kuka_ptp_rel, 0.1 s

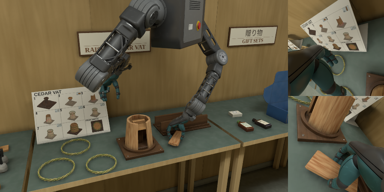R joints -35 18 -67 84 -74 -56 100, -21 -6 27, -2 0 -100, 99 15 -2, 47, tips 15 15 124, 24 78 126, 6 77 125, -10 42 57. L joints 24 43 -71 130 12 -107 71, 296 164 262, -30 27 -91, -95 -14 27, 70, tips 15 -4 124, 24 -89 125, 6 -89 125, -10 -40 66. Torso joints 746. Base. Camera -464 1096 692, 48 -81 -33, -86 -51 -1

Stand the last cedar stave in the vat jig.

R: PTP_REL {A1 -0.24, A2 0.22, A3 -0.25, A4 0.77, A5 -0.47, A6 -0.68, A7 -1.45}
R: GRIP(32.7)
